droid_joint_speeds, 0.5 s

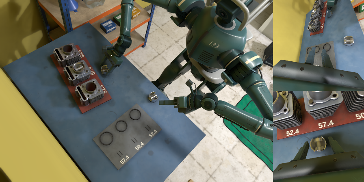R joints 87 56 -109 112 -135 55 73, 523 -243 835, 57 3 -82, 3 -100 -1, 66. L joints 116 74 -118 139 -117 32 -25, 420 146 1003, 58 -58 -57, -70 0 -71, 22. Torso joints 348. Base. Camera 834 380 1866, -34 -35 -87, -85 51 13

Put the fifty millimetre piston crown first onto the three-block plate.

[0.00, 0.00, 0.00, 0.00, 0.00, 0.00, 0.00, 0.80, 0.00, 0.00, 0.00, 0.00, 0.00, 0.00, 0.00, 0.80, 0.000, 0.000, 0.000, 0.000]
